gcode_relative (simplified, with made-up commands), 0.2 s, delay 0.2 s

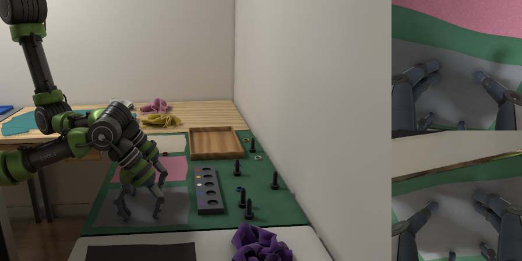R 469 -199 19, 0 -1 -100, -99 11 0, 59, tips 0 -39 146, 12 37 146, -12 37 146. L 470 -63 19, 0 0 -100, 100 9 0, 59, tips 0 38 145, 12 -37 147, -12 -37 147. Base. Camera 586 -958 509, 4 94 -33, 100 -5 -2

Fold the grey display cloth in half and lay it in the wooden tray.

T1 G91 G1 X0.4 Y-0.2 Z-0.6 A0.1 B0.3 C0.0 S59.4
T2 G91 G1 X-0.2 Y-0.2 Z-0.4 A0.1 B0.3 C0.0 S59.2
